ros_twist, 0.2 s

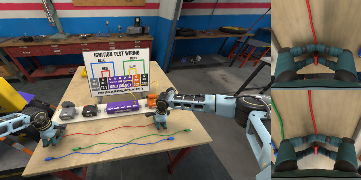R 475 -211 -8, 0 0 -100, 100 -1 0, 0, tips 19 -4 107, 19 7 108, -19 11 108, -19 -11 108. L 473 384 -8, 0 0 -100, -100 6 0, 0, tips 19 5 107, 19 -6 107, -19 -11 107, -19 11 108. Base. Camera 138 -12 594, 75 -11 -65, -15 -99 0

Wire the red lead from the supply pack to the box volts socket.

right_twist: {linear: {x: 0.002, y: 0.009, z: 0.111}, angular: {x: 0.04, y: 0.00, z: 0.00}}
right_gripper: {position: 0.000}
right_thumb: {thumb_x: 0.000, thumb_y: 0.000, thumb_z: 0.000}
right_index: {index_x: 0.000, index_y: 0.000, index_z: 0.000}
right_middle: {middle_x: 0.000, middle_y: 0.000, middle_z: 0.000}
right_ring: {ring_x: 0.000, ring_y: 0.000, ring_z: 0.000}
left_twist: {linear: {x: 0.001, y: -0.002, z: 0.089}, angular: {x: -0.04, y: -0.03, z: 0.05}}
left_gripper: {position: 0.000}
left_thumb: {thumb_x: 0.000, thumb_y: 0.000, thumb_z: 0.000}
left_index: {index_x: 0.000, index_y: 0.000, index_z: 0.000}
left_middle: {middle_x: 0.000, middle_y: 0.000, middle_z: 0.000}
left_ring: {ring_x: 0.000, ring_y: 0.000, ring_z: 0.000}
cmd_vel: {linear: {x: 0.000, y: 0.000}, angular: {z: 0.00}}
